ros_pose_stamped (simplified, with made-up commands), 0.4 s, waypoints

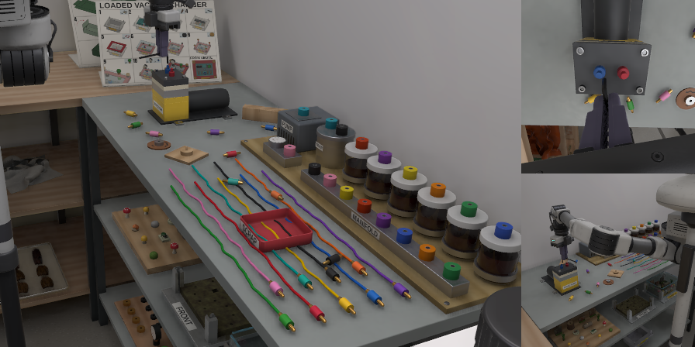R 701 238 193, 0 -1 -100, 11 -99 1, 4. Base. Camera -174 -1436 680, 54 73 -41, 82 -58 5
pose: {position: {x: 0.7006, y: 0.2383, z: 0.1927}, orientation: {x: 0.999, y: 0.054, z: 0.001, w: 0.003}}
gripper: {position: 0.0036}
base: {forward: 0.0000, left: 0.0000, turn_left: 0.000}

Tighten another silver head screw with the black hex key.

pose: {position: {x: 0.7135, y: 0.2046, z: 0.1927}, orientation: {x: 0.978, y: 0.208, z: 0.002, w: 0.002}}
gripper: {position: 0.0002}
base: {forward: 0.0004, left: -0.0001, turn_left: 0.000}
